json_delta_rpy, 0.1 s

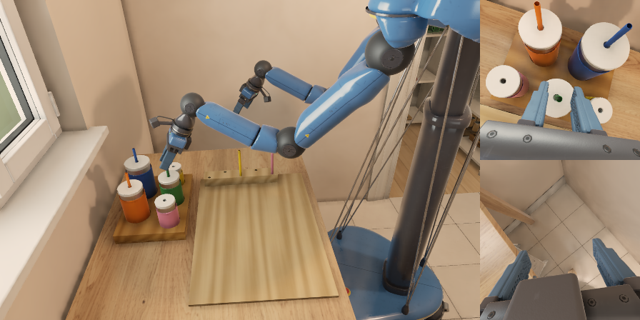R 660 -215 884, 49 0 -87, -12 -99 -6, 94. L 708 357 948, 44 27 -86, 51 -86 0, 34. Base. Camera 95 1162 1587, 33 -77 -55, -93 -36 -5

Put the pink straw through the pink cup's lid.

{"left": {"position": {"x": -5.7, "y": -5.5, "z": 9.4}}}
